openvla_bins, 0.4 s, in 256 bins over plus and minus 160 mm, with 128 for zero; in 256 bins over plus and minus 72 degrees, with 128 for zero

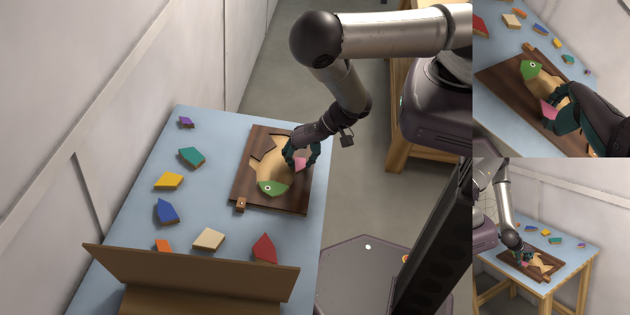R 180 16 1228, -2 71 71, -100 -6 3, 28, tips 15 26 124, 24 69 125, 6 69 125, -10 43 56, -22 42 51. Base. Camera 909, 1 -71 -71

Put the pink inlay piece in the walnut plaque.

128 120 116 128 128 128 90 128 121 128 128 133 128 128 133 128 128 126 129 128 128 128 128 128 128
